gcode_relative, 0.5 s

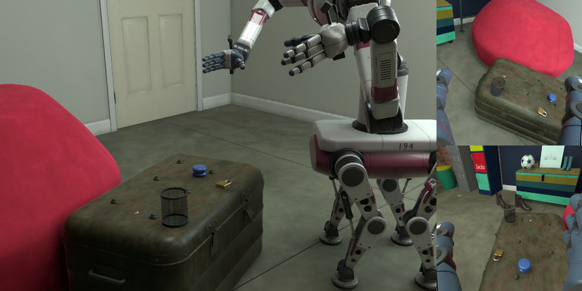R 603 -115 769, 26 96 -7, 97 -26 1, 126, tips 0 -75 145, 23 74 147, 0 74 147, -23 74 147. L 414 512 909, 94 -17 -29, -12 -98 17, 126, tips 0 76 145, 23 -98 133, 0 -74 147, -23 -98 133. Camera 530 1829 1096, 5 -95 -32, -100 -5 -2

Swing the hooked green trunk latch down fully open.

T2 G91 G1 X13.3 Y12.6 Z-45.0 A-12.5 B4.2 C6.5 S106.8
T2 M100 (thumb) 0.0 -12.2 0.1
T2 M100 (middle) 0.0 13.4 0.3
